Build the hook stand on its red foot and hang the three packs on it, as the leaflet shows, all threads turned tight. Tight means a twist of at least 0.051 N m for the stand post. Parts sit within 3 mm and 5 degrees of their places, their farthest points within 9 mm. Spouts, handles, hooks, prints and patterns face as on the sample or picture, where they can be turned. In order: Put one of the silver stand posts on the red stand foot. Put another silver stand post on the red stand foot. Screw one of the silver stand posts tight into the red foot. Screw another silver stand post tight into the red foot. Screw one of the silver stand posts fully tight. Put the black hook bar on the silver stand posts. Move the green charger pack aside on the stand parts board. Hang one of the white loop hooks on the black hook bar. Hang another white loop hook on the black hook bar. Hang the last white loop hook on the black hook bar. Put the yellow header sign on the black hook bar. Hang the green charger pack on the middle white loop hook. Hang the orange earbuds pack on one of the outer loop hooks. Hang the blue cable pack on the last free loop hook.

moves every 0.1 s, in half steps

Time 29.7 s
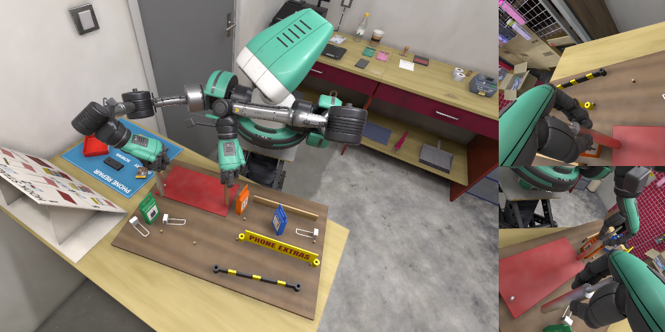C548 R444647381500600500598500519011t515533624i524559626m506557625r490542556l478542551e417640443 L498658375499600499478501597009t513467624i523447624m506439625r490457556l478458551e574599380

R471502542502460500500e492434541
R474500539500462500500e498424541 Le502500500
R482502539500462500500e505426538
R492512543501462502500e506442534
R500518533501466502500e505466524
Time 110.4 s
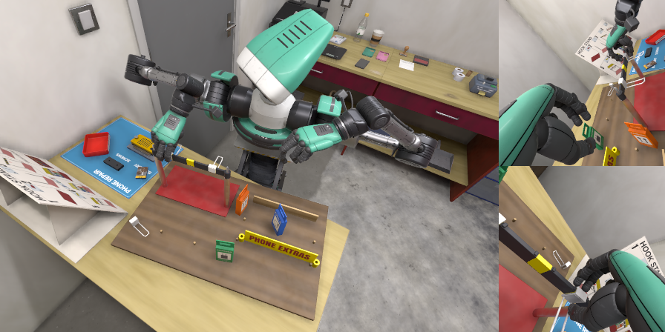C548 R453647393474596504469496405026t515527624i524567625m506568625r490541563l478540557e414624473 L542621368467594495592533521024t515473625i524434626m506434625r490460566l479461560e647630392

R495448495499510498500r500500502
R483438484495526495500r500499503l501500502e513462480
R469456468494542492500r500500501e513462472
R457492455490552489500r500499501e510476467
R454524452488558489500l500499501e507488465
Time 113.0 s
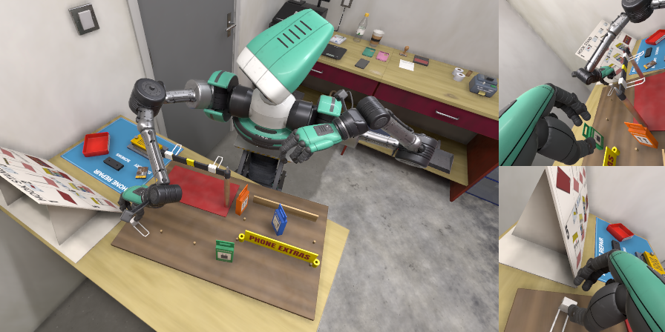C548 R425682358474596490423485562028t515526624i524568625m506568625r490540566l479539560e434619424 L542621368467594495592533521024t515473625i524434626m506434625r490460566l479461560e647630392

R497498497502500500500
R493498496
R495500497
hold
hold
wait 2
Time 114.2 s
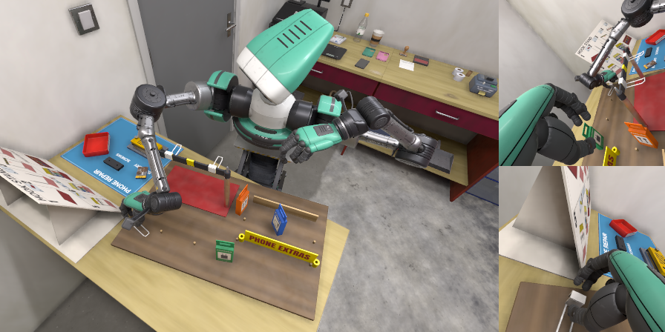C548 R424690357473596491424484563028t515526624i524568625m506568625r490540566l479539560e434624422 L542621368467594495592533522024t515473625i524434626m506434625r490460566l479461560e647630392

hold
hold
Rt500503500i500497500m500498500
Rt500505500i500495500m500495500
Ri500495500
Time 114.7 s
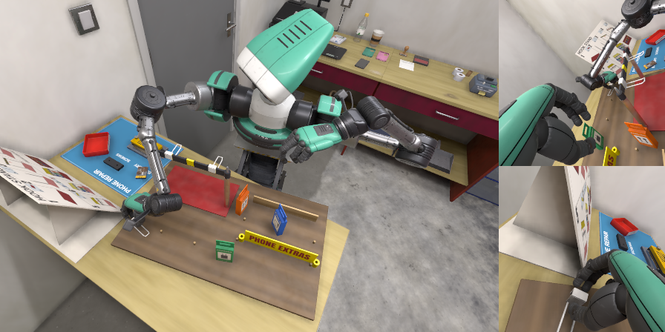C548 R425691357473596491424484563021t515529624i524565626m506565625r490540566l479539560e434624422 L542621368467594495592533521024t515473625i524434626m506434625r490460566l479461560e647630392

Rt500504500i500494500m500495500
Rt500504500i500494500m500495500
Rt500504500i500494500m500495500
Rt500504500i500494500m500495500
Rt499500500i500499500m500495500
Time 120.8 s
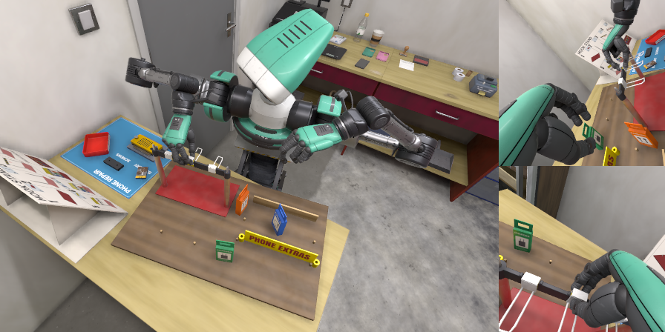C548 R470646387522597489461498408009t515534624i524557625m506558625r490543556l478542551e413627474 L542621368467594495592533521024t515473625i524434626m506434625r490460566l479461560e647630392

R500510502
R499510504
R501510502
R501506502
hold
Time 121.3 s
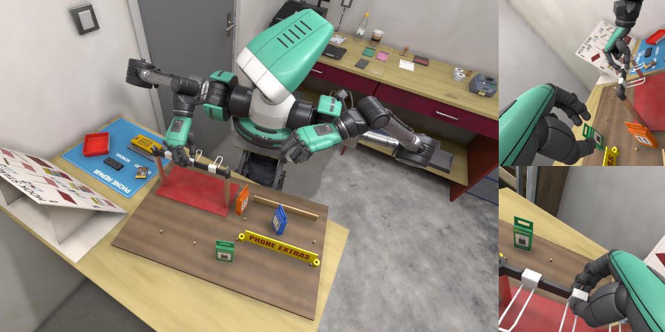C548 R470648387522597489461498408008t515535624i524557625m506558625r490543556l478542551e413629475 L542621368467594495592533521024t515473625i524434626m506434625r490460566l479461560e647630392

hold
Rt501508498i499495498m500496498
Rt500503499i500498499m500499499
Rt500499500i500501500m500501500
Rt500498500i500501500m500501500
Rt500498500i500502500m500501500
Rt500497500i500502500m500502500
R500500500t500495500i500507500m500506500r500499501l500499501
Ri499507500r500499502
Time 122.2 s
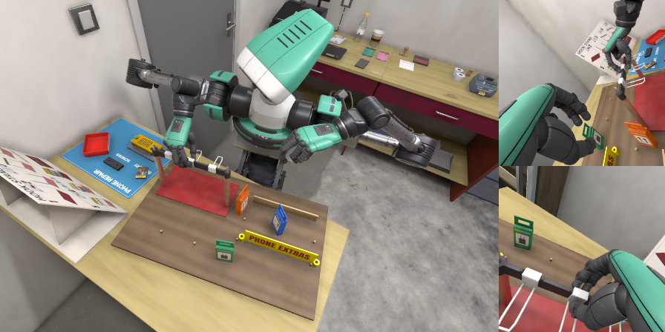C548 R470649387522597489461498408020t515529624i525563626m506564625r490542556l478541551e413629475 L542621368467594495592533521024t515473625i524434626m506434625r490460566l479461560e647630392

Ri499505500r500498506l500499504
Rr500499504l501498505
R500496500l501499506 L502496499
R500478500r501498503 L518480494505500495500
R505460497i500499500r500499505l501500503e506474491 L533460490512500493500
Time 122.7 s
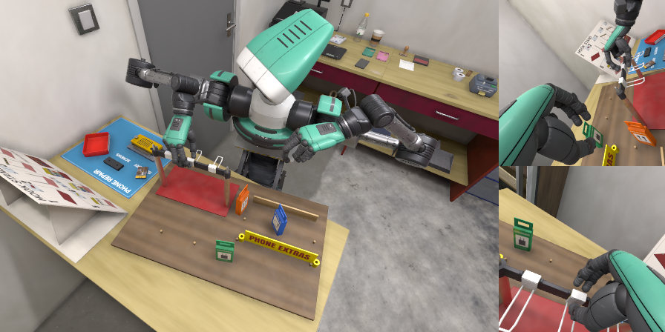C548 R470646387522597489461498408024t515528624i524567626m506567625r490540562l478539558e413628475 L544619367469595497592531522024t515473625i524434626m506434625r490460566l479461560e646630392

R519454480t501504499i500497499m500498499r500500504 L546432488511500490500
R537460457502500500500t500501500i500499500m501499500r500501503 L552414488506500491500
R558478432t500503500i500498500m500499500r500501501 L557412487499502494500
R573498413504498501500t501506499i500497499m500497499r500501498l500500498 L555426485493502496500
R585514405510498502500t500499500i500501500m500500501r500500501l500500501e554436386 L543450486490500498500
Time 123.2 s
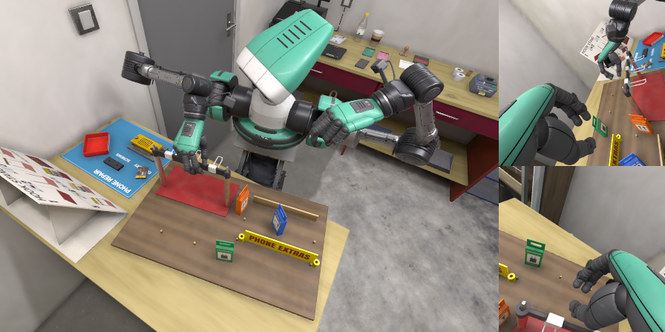C548 R483640372521597492462501408016t516533623i524563625m506564624r490541565l479539558e419614458 L558599364474596498594526522024t515473625i524434626m506434625r490460566l479461560e641623389

R589522410514498503500t500497501m500501501r500500501l500500501e567442384 L528470488492500500500
R594538428510496502500i500502501e566462397 L512486493
R596552443e560480412 L505494497498500500500
R598558452492496500500e557490425
R600554452482496500500e560494432
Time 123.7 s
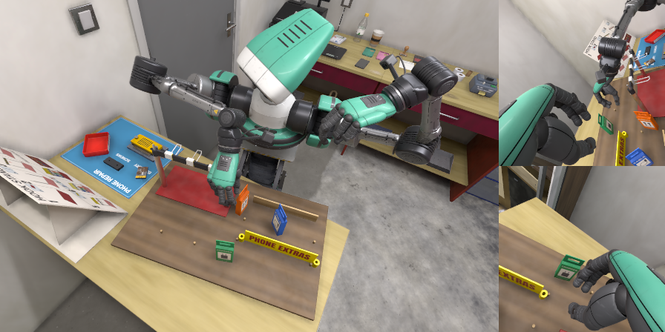C548 R507651356519598496464503407022t515529625i524565626m506566626r490540566l479539560e436605433 L560597362474596495594526522024t515473625i524434626m506434625r490460566l479461560e641622389

R603550449480496497500e565496433
R603548449482498498500
R603550449488498497500
R601552448492498498500
R590552452e586520443
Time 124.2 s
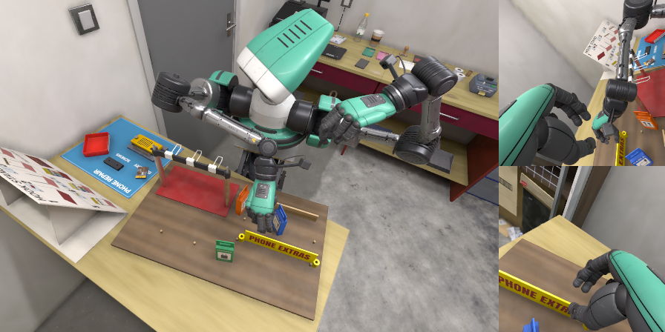C548 R533664342520597487466494406022t515529625i524565626m506566626r490540566l479539560e455606415 L560597362474596495594526522024t515473625i524434626m506434625r490460566l479461560e641622389

R576550459
R550542473
R526532486
R507518496
hold
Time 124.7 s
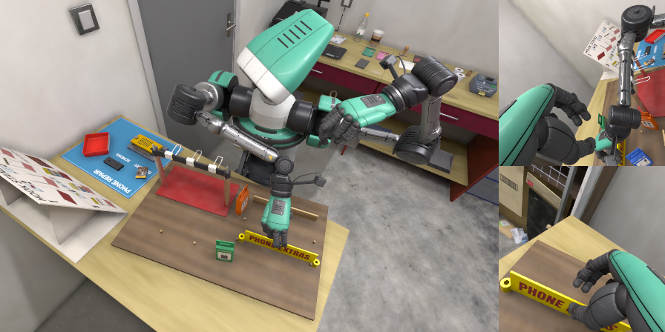C548 R543673337521597486466494406022t515529625i524565626m506566626r490540566l479539560e467611408 L560597362474596495594526522024t515473625i524434626m506434625r490460566l479461560e641622389

hold
hold
R499514498
R497528495500502500500
R497538497
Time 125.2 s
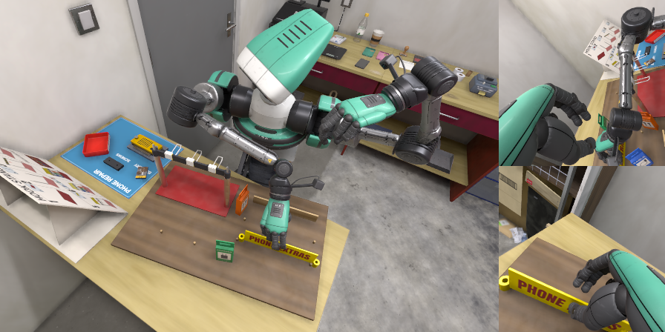C548 R542676336521597486465494406022t515529625i524565626m506566626r490540566l479539560e467612407 L560597362474596495594526522024t515473625i524434626m506434625r490460566l479461560e641622389

R499538498e503510495
R500534500e505504497
R500524500e503506497
R500512502 L500498502
hold
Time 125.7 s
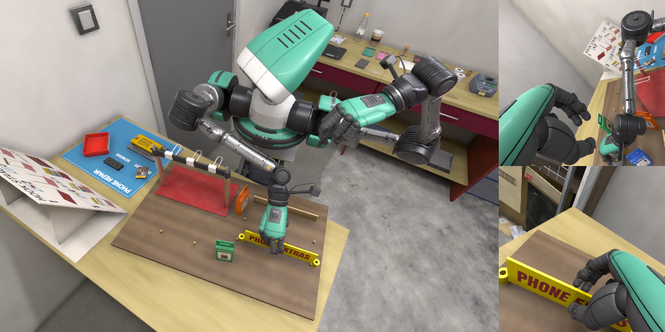C548 R542683336521597486465494406022t515529625i524565626m506566626r490540566l479539560e468615406 L560597362474596495594526522024t515473625i524434626m506434625r490460566l479461560e641622389

hold
Rt500504500i500496500m500497500
Rt500506500i500494500m500494500
Rt500506500i500494500
Rt500505500i500494500m500494500
Rt500505500i500494500m500494500
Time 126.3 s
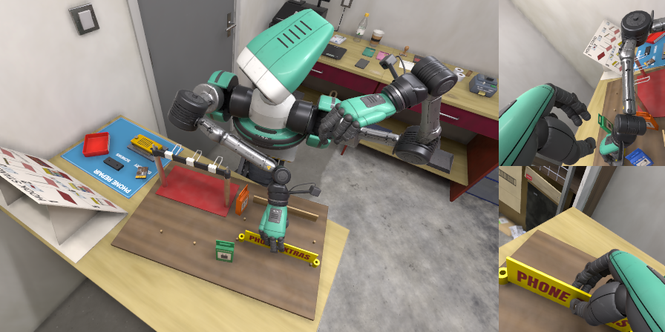C548 R542683336521597486465494406009t515535625i524558626m506559626r490540566l479539560e468615406 L560596362474596495594526522024t515473625i524434626m506434625r490460566l479461560e641622389

Rt500505500i500493500m500494500
Rt500505500i500494500m500494500
Rt500502499i500497499m500499499
Rt500506498i499496498m500498498r500500499l500500499
Rt501511496i498495497m500496497r500500497l500500497
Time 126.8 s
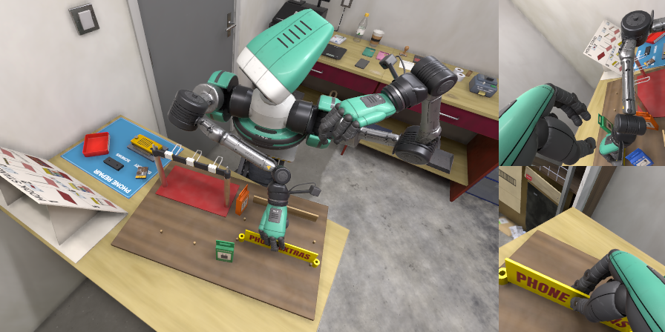C548 R542683336521597486465494406001t515537625i524552626m506554625r490540566l479539560e468615406 L560596362474596495594526522024t515473625i524434626m506434625r490460566l479461560e641622389

Rt501515495i499496498m500495498l501500497
Ri499497498m500496498r500500497
Rt501513496i499497498r500500497l501501498
Ri499497498r500500497l501500498
Ri499497498m499497499r500500497l500500498
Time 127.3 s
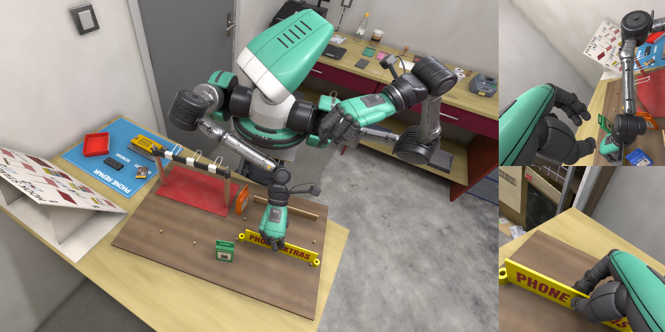C548 R542683336521597486465494406000t515537625i523551626m507552624r490540561l479540555e468615406 L560596362474596495594526522024t515473625i524434626m506434625r490460566l479461560e641622389

R500496500t502513495i499497498r500500497l500500498
R496476501
R487452503i500497498m500497498r500501497l500501498
R462434513
R432428527e434464544
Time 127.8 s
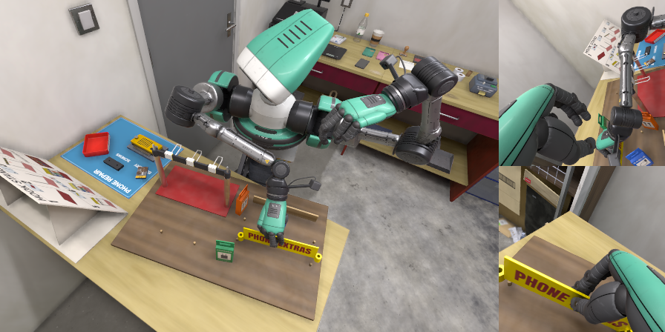C548 R540677337521597486465494406000t515537625i523551626m506552625r490541558l479540553e464612408 L560597362474596496594526522024t515473625i524434626m506434625r490460566l479461560e641622389

R409424536r499501499l500501499e416464558
R399426542e409470569
R399428545e410480575
R401428550i499499499r500502499e415486580
R403428553e422492584
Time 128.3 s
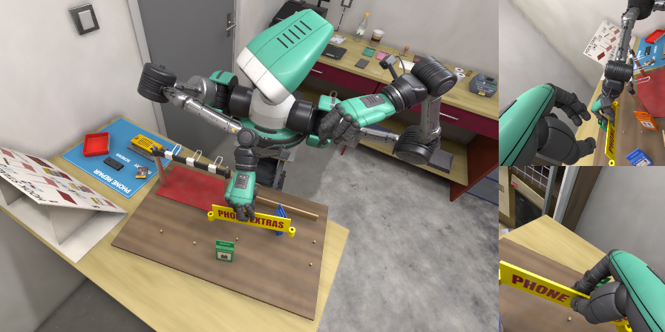C548 R515656348521597485465493406000t515537625i523550626m506553624r490542556l478542551e442605426 L560597362474596496594526522024t515473625i524434626m506434625r490460566l479461560e641622389

R405426553e427498589
R404428555
R404428557
R403428559
R406430564e454524588
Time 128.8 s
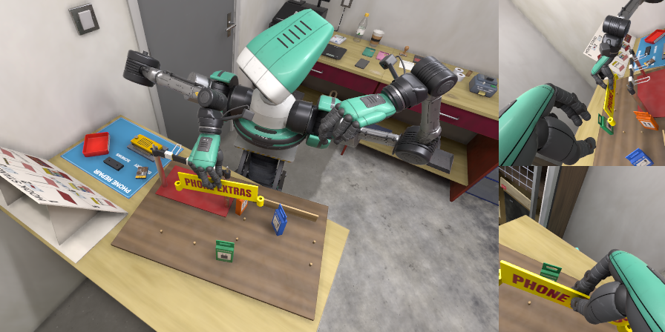C548 R490638362521597485465493406000t515537624i523551626m506553624r490543556l478542551e425608448 L560596362474596495594526522024t515473625i524434626m506434625r490460566l479461560e641622389

R414434576e462524588
R424438585e468530583
R436444587e472540565
R450456580
R466480558
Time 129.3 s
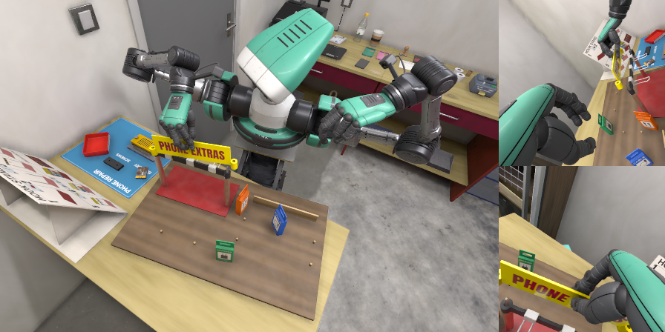C548 R472623382521597485466493406000t515537624i523551626m506553624r490543556l478542551e417617468 L560596362474596495594526522024t515473625i524434626m506434625r490460566l479461560e641621389

R481504535
R492512515
hold
hold
hold
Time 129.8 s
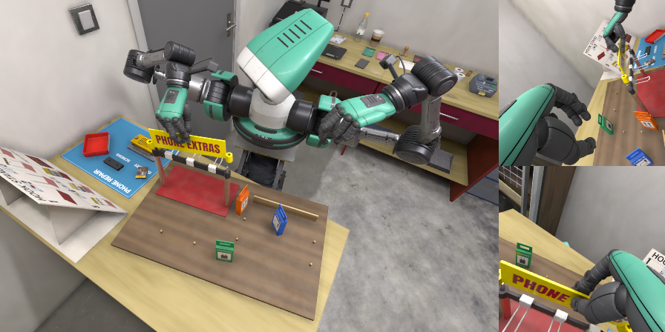C548 R470624387521597485466493406000t515537624i523551626m506553624r490543556l478542551e415620471 L560597362474596495594526522024t515473625i524434626m506434625r490460566l479461560e641621389

R502498499505504503500
R502498499509508506500
R505496497508508508500
R505496497509508506500
R504498499507508506500
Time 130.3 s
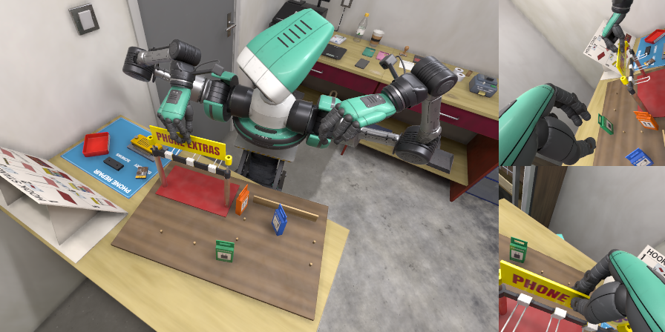C548 R470624386515598491460498408000t515537624i523551626m506553624r490543556l478542551e417615467 L560597362474596495594526522024t515473625i524434626m506434625r490460566l479461560e641621389

R502500500505506503500
R500500500503504503500
R500498500
hold
hold
R500500500
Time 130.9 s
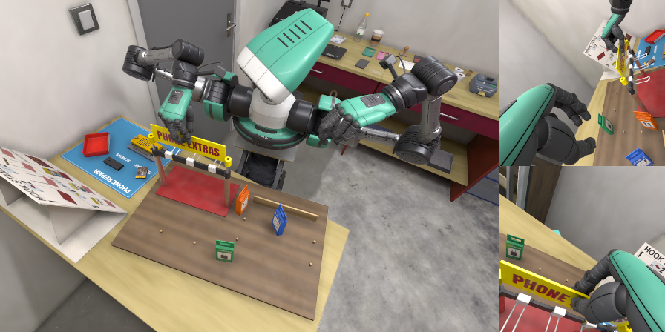C548 R470624386513599493458499409000t515537624i523551626m506553624r490543556l478542551e418613466 L560596362474596495594526522024t515473625i524434626m506434625r490460566l479461560e641621389

R500504500
R500508500500498500500
R500510502
R500510502
R500510500
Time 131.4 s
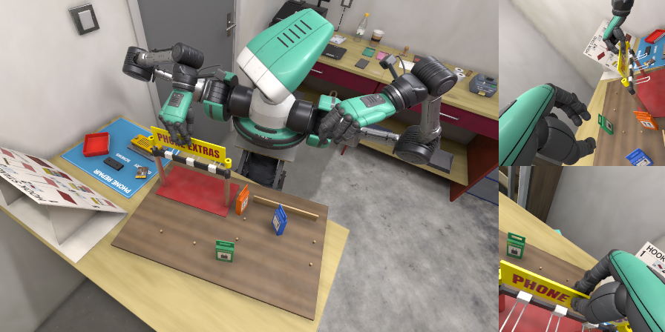C548 R470626386513599493459499409000t515537624i523551626m506553624r490543556l478542551e418615466 L560596362474596495594526522024t515473625i524434626m506434625r490460566l479461560e641621389

R500510500
R500510500
R500508500
R500508500
R500510502
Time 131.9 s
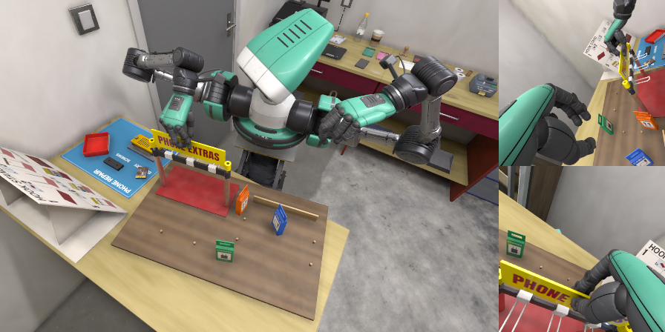C548 R470629386513599493459499409000t515537624i523551626m506553624r490543556l478542551e417616466 L560596362474596495594526522024t515473625i524434626m506434625r490460566l479461560e641621389

R500512502
R500510502
R501510502
R501510502
R500510500
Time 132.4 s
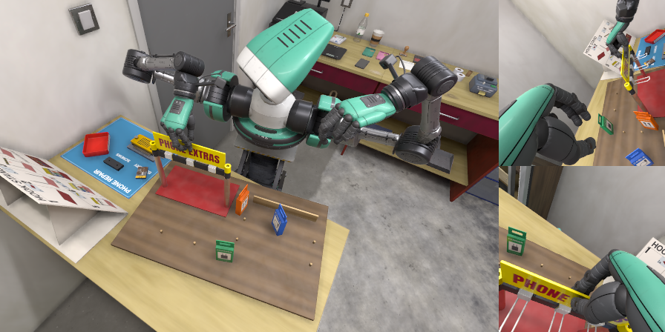C548 R470632387513599493459499409000t515537624i523551626m506553624r490543556l478542551e416617467 L560596362474596495594526522024t515473625i524434626m506434625r490460566l479461560e641621389

R500508500
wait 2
Rt501510497i500499499m500498499
Rt500503499i500499500m500499500
Rt500499500i500501500m500501500
Rt500499500i500502501
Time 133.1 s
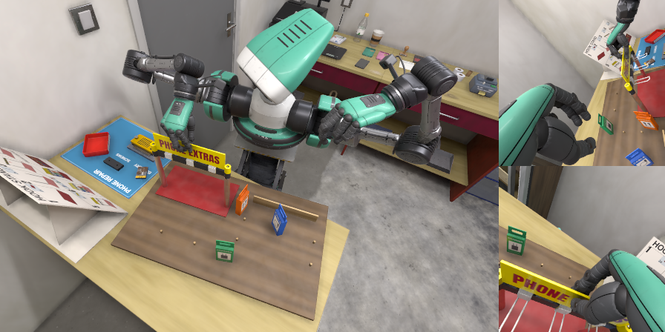C548 R470633387513599493459499409002t514535625i523551626m506554624r490543556l478542551e416618467 L560597362474596495594526522024t515473625i524434626m506434625r490460566l479461560e641621389

Rt500499500m500502500
Rt500498500i500506501m500503500
Rt501495499i500510501m500506500r500499501l500499501
Rt501494500i500514500m500506501r500500503l500499504
Rt500497500i501510500m500505501r500499504l500499503
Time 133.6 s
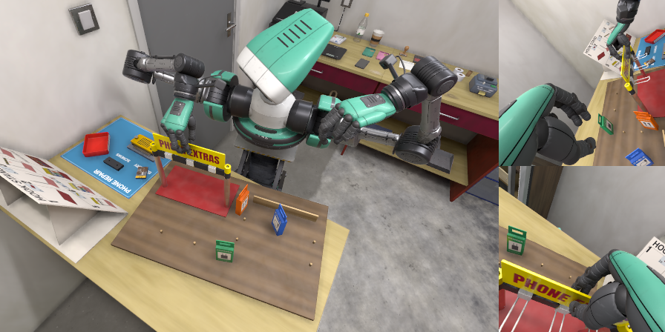C548 R470633387513599493459499409015t515530624i523560627m506560625r490543558l478541554e416618467 L560596362474596495594526522024t515473625i524434626m506434625r490460566l479461560e641621389

Rt500501500i501508499r500497505l501499505
Rt500502500i501501499r500498506l501499504
Rt500501500l501499504
R500498500i500498499r500500502l500500502
R500484500r500500502l500500501
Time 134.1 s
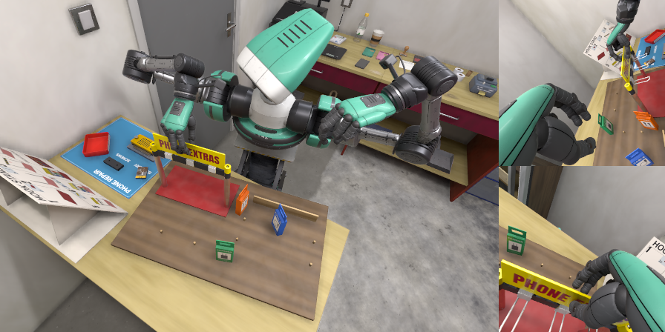C548 R470633387513599493459499409016t515531624i524563626m506562625r490540565l478539559e416618467 L560596362474596495594526522024t515473625i524434626m506434625r490460566l479461560e641621389

R500468500
R500458502
R501458502
R502466500e509482498
R500476500
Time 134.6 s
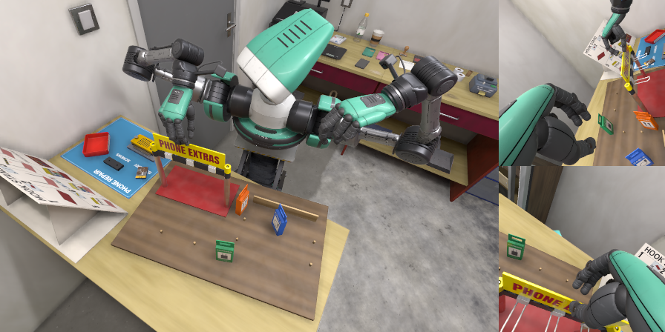C548 R470623387513599493459499409016t515531624i523562625m506562625r490540566l478539559e418614466 L560597362474596495594526522024t515473625i524434626m506434625r490460566l479461560e641622389

R500486500
hold
hold
hold
B497501500
B490505500
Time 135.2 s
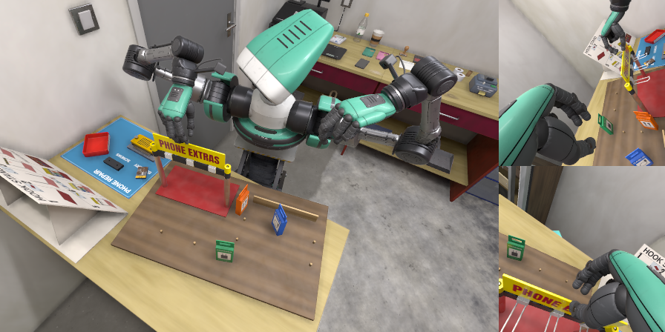C548 R470622387513599493459499409016t515531624i523562625m506562625r490540566l478539559e419613466 L560597362474597496594526522024t515473625i524434626m506434625r490460566l479461560e641622389

B478511500
B466516500
B457520500
B450523500
B447525500
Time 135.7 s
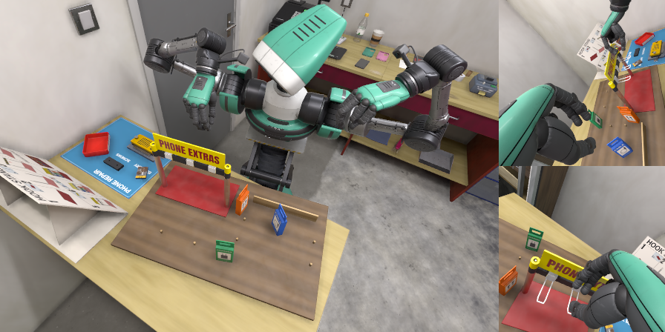C548 R486622404513599493459499409016t515531624i523562625m506562625r490540566l478539559e432613480 L576596379474596495594526522024t515473625i524434626m506434625r490460566l479461560e654622403

B446526500
B449525500
B454522500
B462518500
B472513500
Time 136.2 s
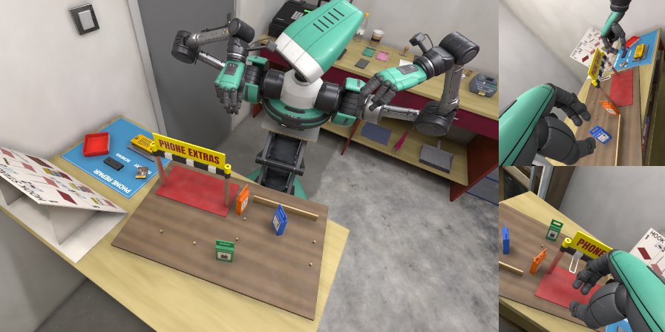C548 R505622423513599492459498409016t515531624i523562625m506562625r490540566l478539559e451613500 L595596399474596495594527522024t515473625i524434626m506434625r490460566l479461560e674622424

B483508500
hold
hold
hold
hold
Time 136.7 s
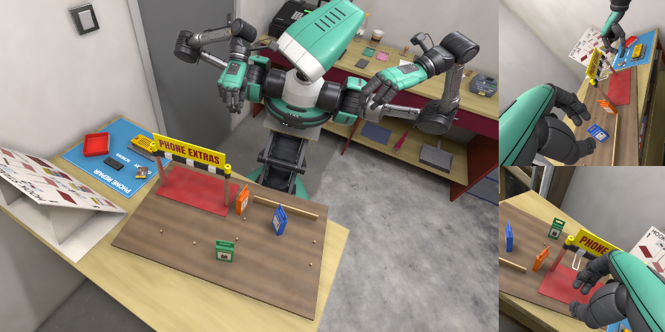C548 R506622424513599493459499409016t515531624i523562625m506562625r490540566l478539559e454613504 L596597400474597496594526522024t515473625i524434626m506434625r490460566l479461560e677622427

hold
R499500479498504500500t500499500i500501500m500502500
R494504447495510497500t500493500i500507500m500508500
R492508414494516492500t500488500i500512500m500513500
R497506394490520489500t500484500i500516500m500516500
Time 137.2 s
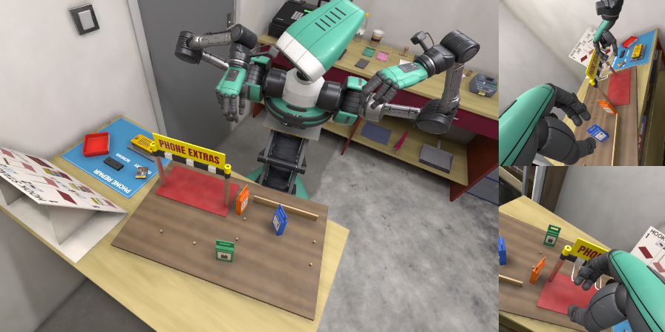C548 R505623412516598488451498413034t515523625i524572625m506572625r490540566l478539559e456611498 L596596400474596495594526522024t515473625i524434626m506434625r490460566l479461560e677622427

R509504387487526487500t500482500i500517500m500517500e530474437
R523500388485532486500t500485500i500514500m500514500e538466435
R533496391481536483500m500508500
R539496390480540481500
R541502391478544480500
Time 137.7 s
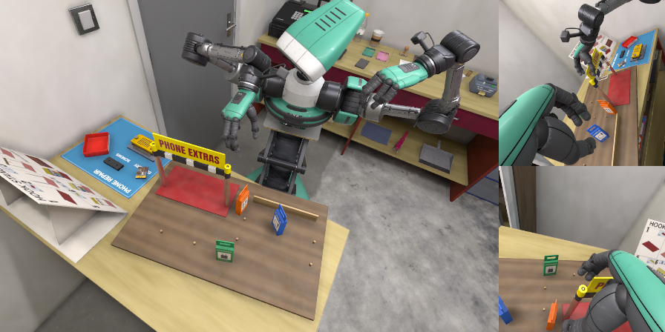C548 R512622383523592469427496432068t515505625i524588626m506588625r490540566l478539559e466605480 L596596400474596495594526522024t515473625i524434626m506434625r490460566l479461560e677622427

R541508391478546480500
R539520390478544480500e570490422
R534530393479542483500e576498422
R524546399481540485500e571512427
R515564405483538486500e564528429
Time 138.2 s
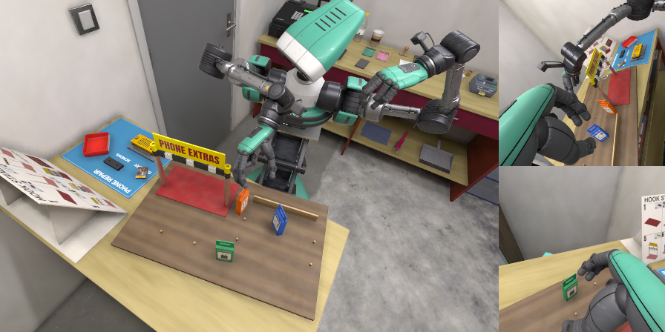C548 R521630354521582447407500464068t515505625i524588626m506588625r490540566l478539559e484604460 L596596400474596495594526522024t515473625i524434626m506434625r490460566l479461560e677622427

R493580420484538488500e549536442
R469590439484540490500e532542454
R445592464486540490500e509542469
R430588483487540493500e494538484
R430580493491534496500e489536487
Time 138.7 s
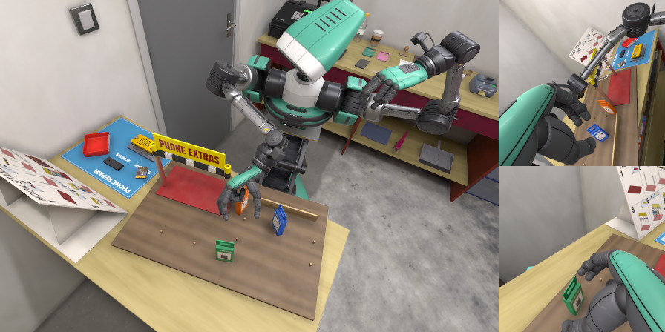C548 R509653342506574433400506497068t515505625i524588626m506588625r490540566l478539559e491614449 L596597400474596495594526522024t515473625i524434626m506434625r490460566l479461560e677622427

R442570494493526496500e492530490
R463554491496516499500e501526488
R482538489498510500500
R496516493
hold
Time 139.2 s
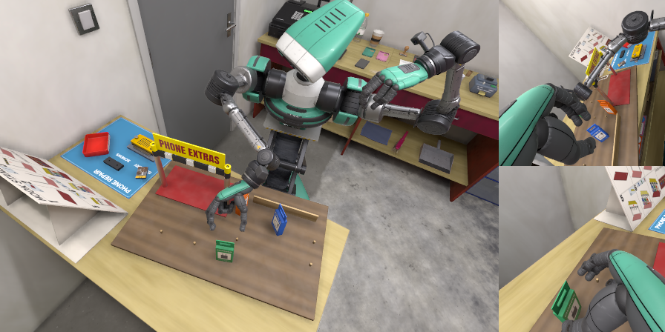C548 R501663340500572430401507508068t515505625i524588626m506588625r490540566l478539559e490620447 L596597400474596496594526522024t515473625i524434626m506434625r490460566l479461560e677622427

hold
hold
R497510489500502500500
R495522480
R496534474
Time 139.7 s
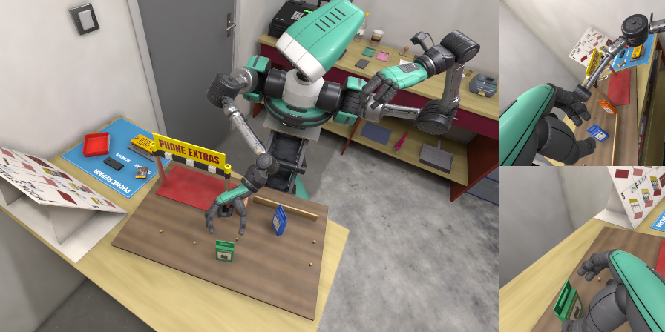C548 R501666337499572431401507509068t515505625i524588626m506588625r490540566l478539559e492622445 L596597400474596495594526522024t515473625i524434626m506434625r490460566l479461560e677622427

R497536477500500502500 L500500500
R499538477
R499536479
R500532482
R499524487
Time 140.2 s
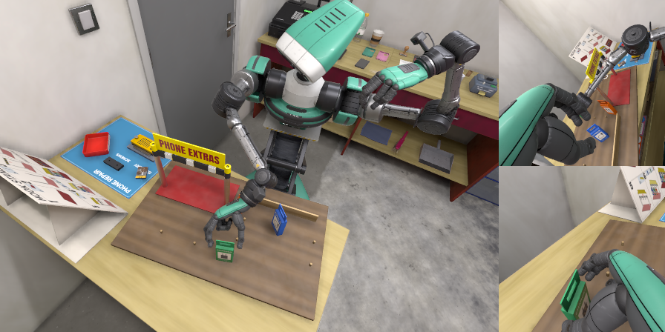C548 R500674332498572430401506509068t515505625i524588626m506588625r490540566l478539559e497629441 L596597400474596495594526522024t515473625i524434626m506434625r490460566l479461560e677622427

R501512494
hold
hold
Rt500505500i500496500m500495500
R500500500
Ri500496500m500495500
